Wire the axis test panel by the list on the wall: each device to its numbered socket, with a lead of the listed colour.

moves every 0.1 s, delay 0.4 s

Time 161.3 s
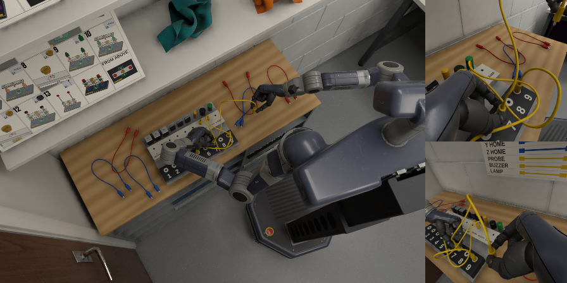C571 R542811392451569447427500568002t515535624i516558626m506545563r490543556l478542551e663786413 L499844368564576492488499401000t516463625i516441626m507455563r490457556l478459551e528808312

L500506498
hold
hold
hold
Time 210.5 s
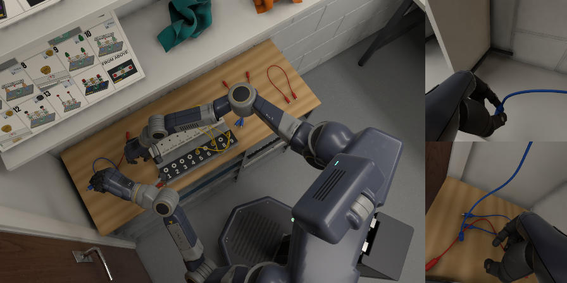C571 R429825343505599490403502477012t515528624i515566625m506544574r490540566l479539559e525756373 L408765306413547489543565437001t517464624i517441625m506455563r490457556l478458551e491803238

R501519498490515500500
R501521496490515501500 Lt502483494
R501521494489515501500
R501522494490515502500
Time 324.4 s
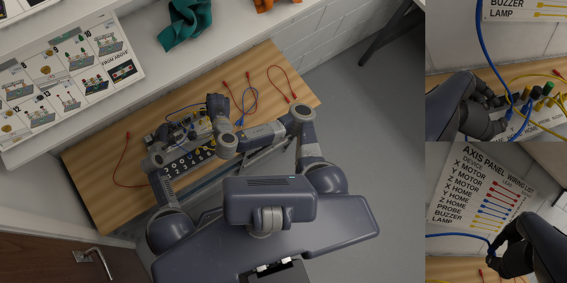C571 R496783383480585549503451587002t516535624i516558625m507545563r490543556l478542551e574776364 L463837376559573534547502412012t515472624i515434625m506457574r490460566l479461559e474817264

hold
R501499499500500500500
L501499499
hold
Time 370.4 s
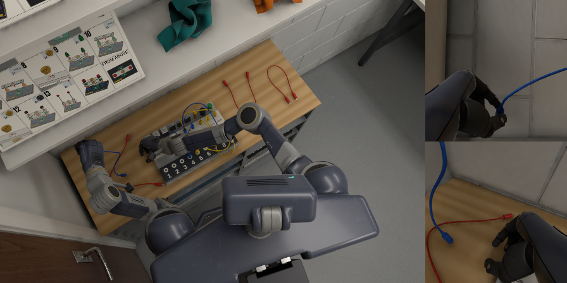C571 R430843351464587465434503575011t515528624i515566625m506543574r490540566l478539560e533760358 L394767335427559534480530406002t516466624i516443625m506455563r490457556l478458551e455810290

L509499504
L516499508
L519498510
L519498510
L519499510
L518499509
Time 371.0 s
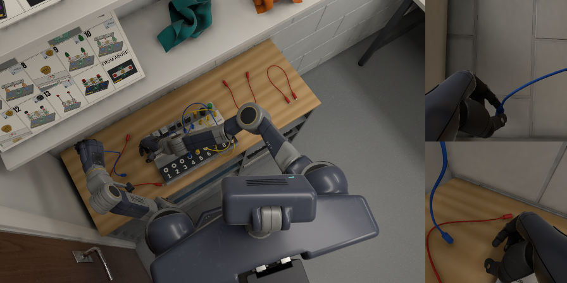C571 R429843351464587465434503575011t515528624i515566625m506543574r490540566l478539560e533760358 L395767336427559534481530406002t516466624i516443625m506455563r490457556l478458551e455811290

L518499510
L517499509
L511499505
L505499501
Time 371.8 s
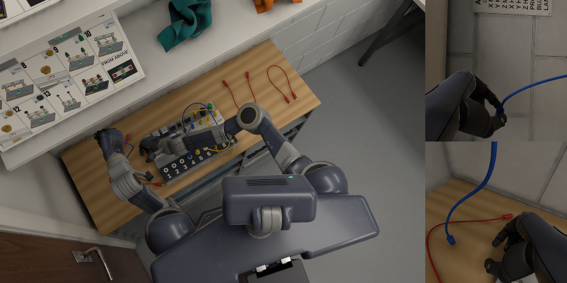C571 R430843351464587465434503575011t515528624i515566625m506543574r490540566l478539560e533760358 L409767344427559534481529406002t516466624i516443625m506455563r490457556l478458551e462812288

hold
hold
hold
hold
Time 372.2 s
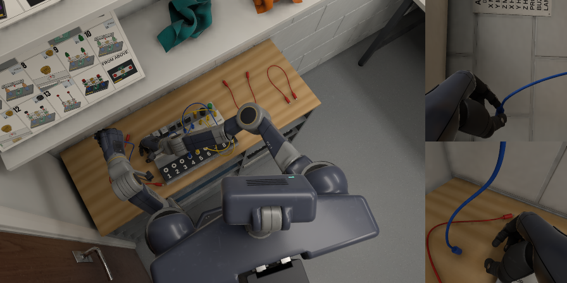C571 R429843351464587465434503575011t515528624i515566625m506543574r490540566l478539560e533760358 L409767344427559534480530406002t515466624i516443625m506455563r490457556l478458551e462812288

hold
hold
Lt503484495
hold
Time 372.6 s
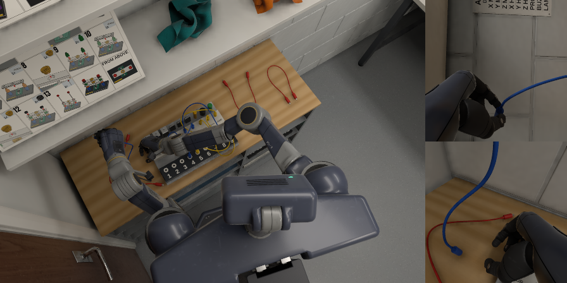C571 R430843351464587465434503575011t515528624i515566625m506543574r490540566l478539560e533760358 L409767344427559534480530406002t514466624i516443625m506455563r490457556l478458551e462812288

hold
hold
hold
hold
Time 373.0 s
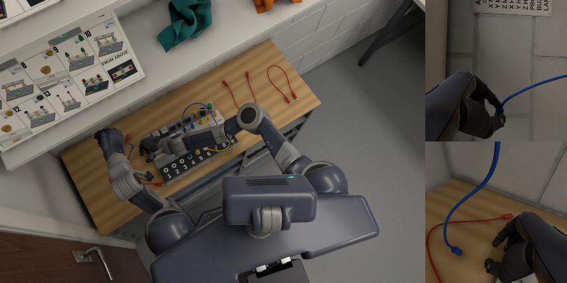C571 R430843351464587465434503575011t515528624i515566625m506543574r490540566l478539560e533760358 L409767344427559534480530406002t514466624i516443625m506455563r490457556l478458551e462812288

R495502496501493501500
R488504492502487501500e481493489
R486502492503487502500e485501489
R489501494503489503500e496512493
R492502495502490502500e503523494
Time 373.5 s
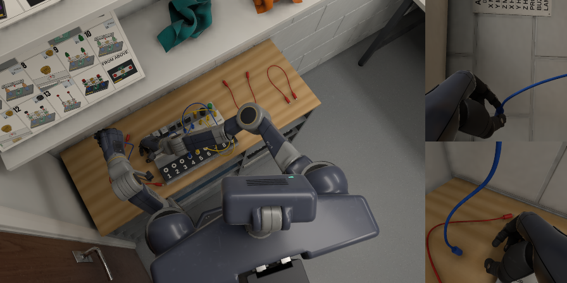C571 R430843351464587465434503575011t515528624i515566625m506543574r490540566l478539560e533760358 L409767344427559534480530406002t514466624i516443625m506455563r490457556l478458551e462812288

R492502493502489502500e508534492
R492503492503486503500e507540486
R492505491503485503500e501537479
R492507489503484503500e492528475
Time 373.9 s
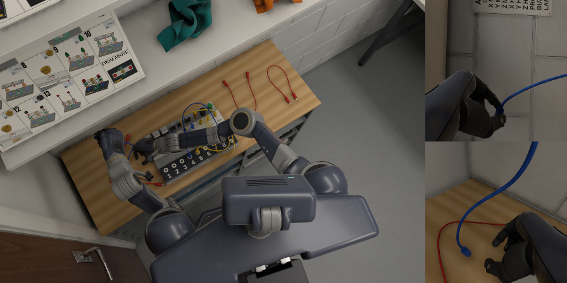C571 R424845348469587462422499562011t515528624i515566625m506543574r490540566l478539560e528760354 L408767344427559534480530406002t514466624i516443625m506455563r490457556l478458551e461812288

R493509485502486503500e487518475
R495509484502489503500e487510479
R497508486502494502500
R497506489501498501500 Lt504484494i503516494
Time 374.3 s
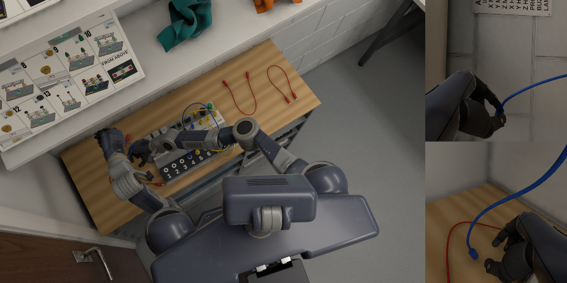C571 R420847345473587459411495546011t515528624i515566625m506543574r490540566l478539560e529775348 L409767345427559534480530406002t514466624i516443625m506455563r490457556l478458551e461812288

R498503492
hold
hold
R502499499
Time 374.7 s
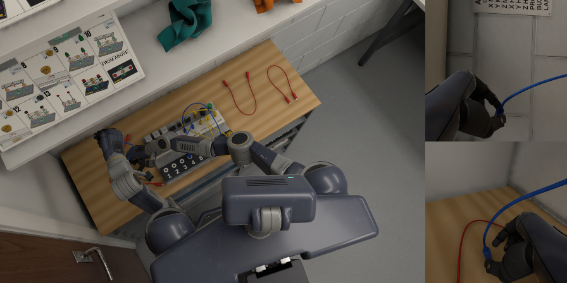C571 R417851339478587457405491531011t515528624i515566625m506543574r490540566l478539560e524781339 L408767344427559534480530406002t514466624i516443625m506455563r490457556l478458551e461813289

hold
hold
R502499499500500501500
R502499500497504502500
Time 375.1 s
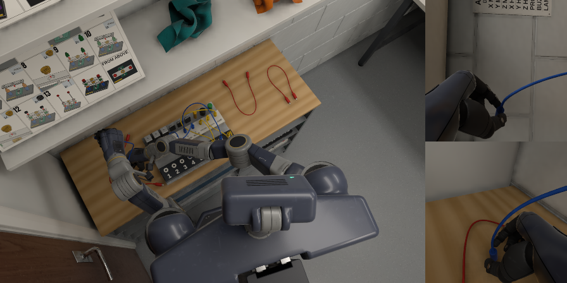C571 R416852337477587457405491531011t515528624i515566625m506543574r490540566l478539560e523781337 L409767344427559534480530406002t516465624i516442625m506455563r490457556l478458551e461813289

R503499501494508504500
R503499501493510505500
R504499500493510506500
R503499500494510506500
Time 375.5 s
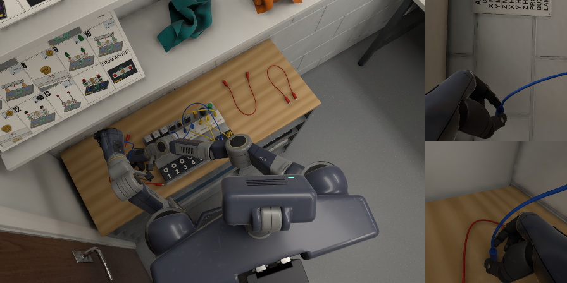C571 R416852337477587457405490531011t515528624i515566625m506543574r490540566l478539560e523781338 L409767344427559534480530406002t516465624i516442625m506455563r490457556l478458551e461813289

R503500500494509505500
R503499499496506503500
R502499499
hold
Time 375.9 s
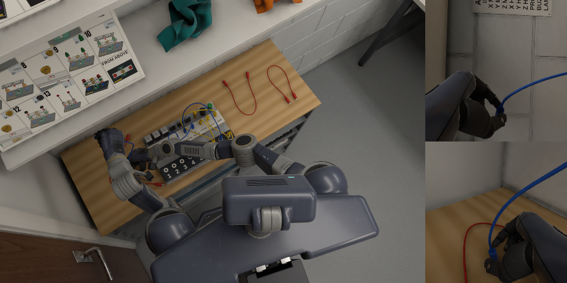C571 R417852338465581453411488544011t515528624i515566625m506543574r490540566l478539560e529786339 L409767344427559534480530406002t516465624i516442625m506455563r490457556l478458551e461813289

hold
hold
hold
Rt500504500i500495500
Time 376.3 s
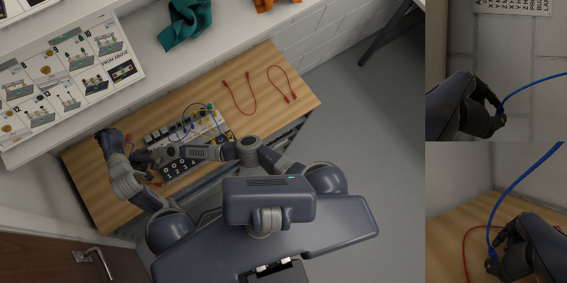C571 R417852338457577452416486553011t515528624i515566625m506543574r490540566l478539560e533789339 L409767344427559534480530406002t516465624i516442625m506455563r490457556l478458551e461812289

hold
Ri500495500
Rt500503500i501494500
Rt500503500i501495500
Rt500503500i501494500
Rt500505499i501494498m500500499r500500499
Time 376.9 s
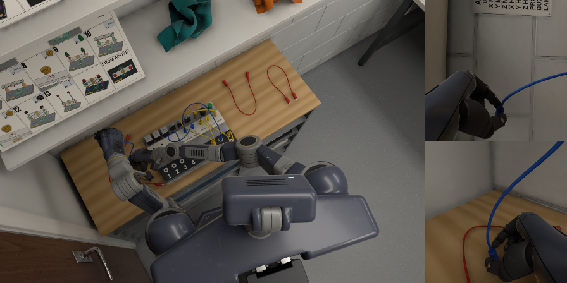C571 R417852338457577452416487553007t515531624i515562626m506544574r490540566l478539560e533789339 L409767344427559534480530406002t516465624i516442625m506455563r490457556l478458551e461813289

Rt501511496i502488495m500500497r500500497l501500497
Rt502517494i503484493
Rm500500497r500500497
Rt501517495i502484494m500500497r500500497l501500497
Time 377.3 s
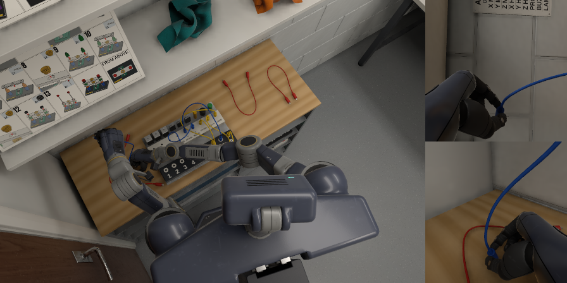C571 R417852338457577452416487553004t515532624i516558626m506544574r490540566l478539560e532789339 L409767344427559534480530406002t516465624i516442625m506455563r490457556l478458551e461813289

Rm500500497
Rm500500497r500500497
Rt502516494i502483493m500500497r500500497l500500498
hold
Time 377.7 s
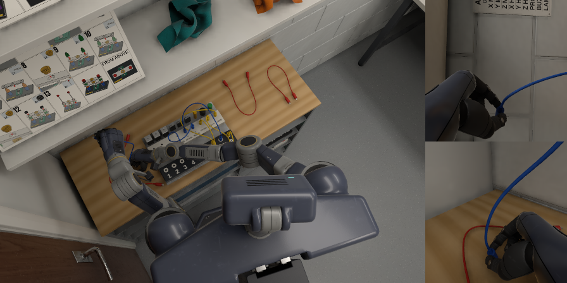C571 R417852338457577452416487553002t516534624i518557625m506544571r490540563l479539557e532789339 L409767344427559534480530406002t516465624i516442625m506455563r490457556l478458551e461813289

Rm500500497r499501497l500500498
hold
hold
Rm500501498r500501499l500501499 Lt501485495
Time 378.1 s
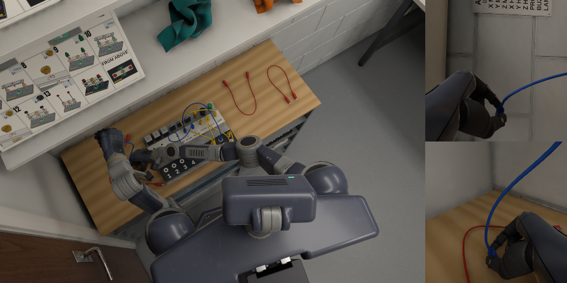C571 R417852338457577452416487553002t515534624i516557626m506544568r491540560l479539554e532789339 L409767344427559534480530406002t516465624i516442625m506455563r490457556l478458551e461813289

R503496501
R507488506
R512478513m500500499r500501499l500501499
R518470519499501500500e521478534
R523464523e524470538 L506500503500499499500
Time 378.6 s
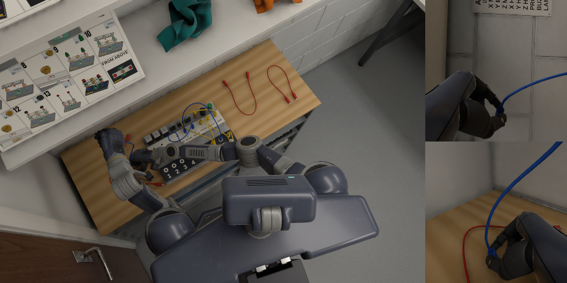C571 R417852338457577452416487553002t515534624i516557625m506544565r490541557l479540552e532789339 L409767344427559534480530406002t516465624i516442625m506455563r490457556l478458551e461813289

R526460524498501500500e526466536 L520504511499497496500
R527458524498502499500e528465532 L532508518497496492500
R529458523498502499500e529465528 L536511520497494488500
R531458522498502499500e531466523 L533512519497493485500
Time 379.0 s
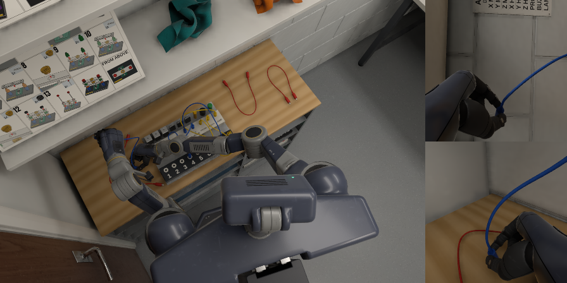C571 R421844343457576452417487554002t515534624i516557625m506545563r490542556l478541551e539783349 L409767344427559534480530407002t515466624i516442625m506455563r490457556l478458551e461813289

R531458520497502499500e533469518 L529513518497493483500
R531458519497501500500e534472514 L526514516498492482500
R531458519497501500500e535476510 L523516514498492483500
R532459520498502499500e537482506 L521516513499493483500
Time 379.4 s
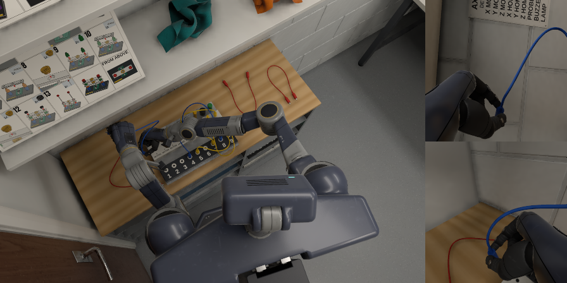C571 R433827354456575451418489557002t515534624i516557625m506545563r490542556l478541551e551768364 L420771351433568528490528405002t515466624i516442625m506455563r490457556l478458551e465812291

R534463521498502499500e538487503 L520517512500493483500
R538470523497502500500e539494500 L518518510500492483500
R541478526497502500500e541503496 L516519510501492483500
R544487528497502500500e540509493 L515519510501493482500
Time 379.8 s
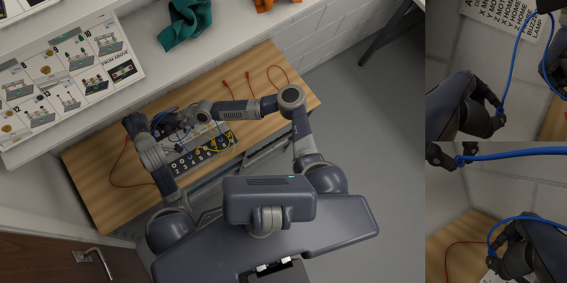C571 R446810363455574450420492560002t515534624i516557625m506545563r490542556l478541551e565754371 L432778358450585518508525403002t515466624i516442625m506455563r490457556l478458551e468810297

R545497529497502500500 L514521508502493482500
R545505528497502500500 L513522508503492483500
R544511528498502500500 L510523509504492484500
R543516527498501499500e522520487 L508523510504493484500
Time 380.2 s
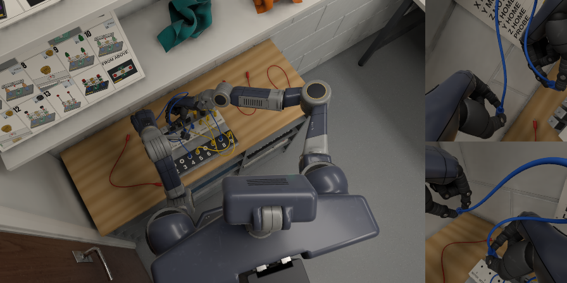C571 R462797374453572449423495563002t515534624i516557625m506545563r490542556l478541551e583749371 L440787363471595513525521405002t515466624i516442625m506455563r490457556l478458551e471810297

R541520527498501499500e517517488 L507524511504493483500t503484495
R539522526499502500500e514518488 L507525511505492483500
R536523523499501500500e509518490 L507526511506492484500
R529520518e504514493 L507527510507492484500
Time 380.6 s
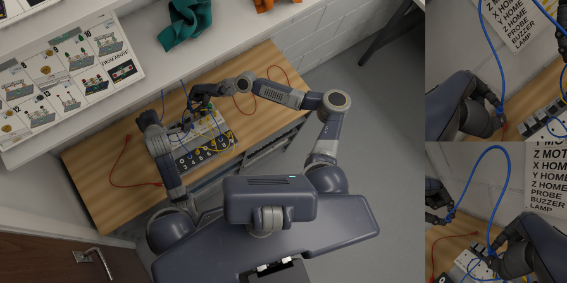C571 R482799387452570448425497566002t515534624i516557625m506545563r490542556l478541551e598758365 L447797368495599515541516410002t515466624i516442625m506455563r490457556l478458551e473812293

R516511509 L507528510508492484500
L508529510508492485500
Rt503517495i503484494r499501500l500501500 L510531508508493485500
L511534506509493485500
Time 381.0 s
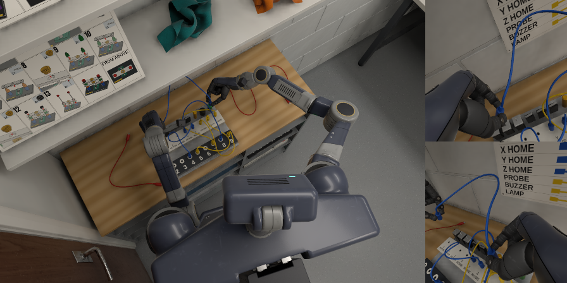C571 R499808398451569447426499568002t515534624i516557625m506545563r490542556l478541551e605765360 L451808374518596523554510416002t516465624i516442625m506455563r490457556l478458551e474814286

L508539503509492486500
L504538500508493488500
L501529499506496492500
L501519497503498496500
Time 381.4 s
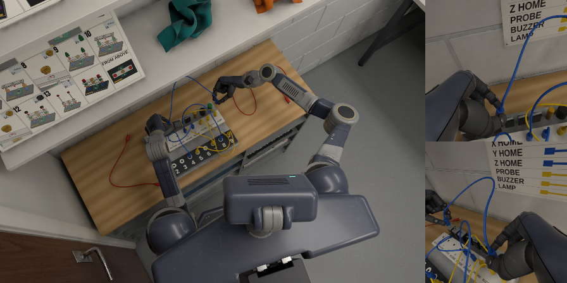C571 R504811401451569447426499567002t516534624i516557625m506545563r490542556l478541551e606767359 L456820379536586536565505424002t516465624i516442625m506455563r490457556l478458551e475816275

L503512493501499499500t501484494i503518493
L506508489
L507504488
L506502490
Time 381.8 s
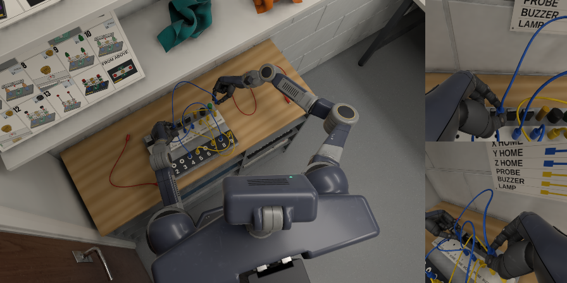C571 R503811401451569447426499567002t516534624i516557626m506545563r489543556l478542551e606767359 L458835380546574549572500431002t516465624i516442625m506455563r490457556l478458551e474817263

L503501494
hold
hold
hold
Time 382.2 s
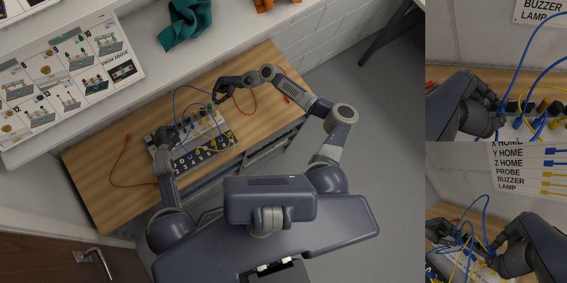C571 R503811401451569447426499567002t516534624i516558626m506545563r489543556l478542551e606767359 L460839377547573550573500431002t515465624i518442626m506455563r490457556l478458551e473816257

hold
R499500498 L499499499
hold
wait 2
L499503499497500499500
